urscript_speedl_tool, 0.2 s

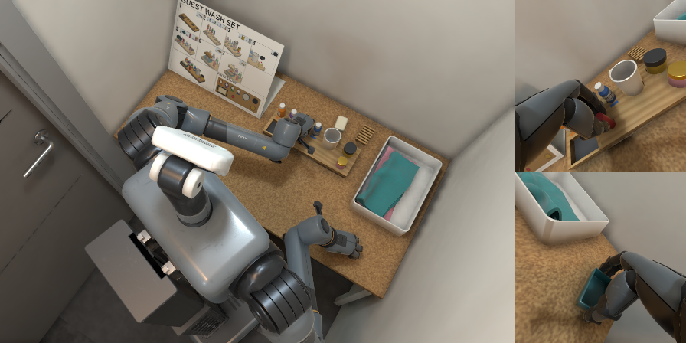R 269 1379 277, -1 100 -1, 98 0 -17, 75, tips 17 1 124, 28 93 125, 6 93 125, -16 88 121. L 158 1336 648, -1 100 0, -53 -1 -85, 12, tips 17 -32 124, 25 -60 125, 6 -60 125, -13 -54 121. Base. Camera 1408, 0 93 36, 100 0 0

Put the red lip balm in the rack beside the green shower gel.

speedl(in_tool([0.000, 0.000, 0.000, 0.00, 0.00, 0.00]), a=5) # right
rq_move(94) # right
set_thumb([0.000, 0.000, 0.000]) # right
set_index([0.000, 0.000, 0.000]) # right
set_middle([0.000, 0.000, 0.000]) # right
set_ring([0.000, 0.000, 0.000]) # right
speedl(in_tool([0.000, -0.002, 0.015, 0.00, 0.00, 0.00]), a=5) # left
rq_move(255) # left
set_thumb([0.000, 0.000, 0.000]) # left
set_index([0.000, 0.000, 0.000]) # left
set_middle([0.000, 0.000, 0.000]) # left
set_ring([0.000, 0.000, 0.000]) # left
set_base([0.000, 0.000, 0.00])
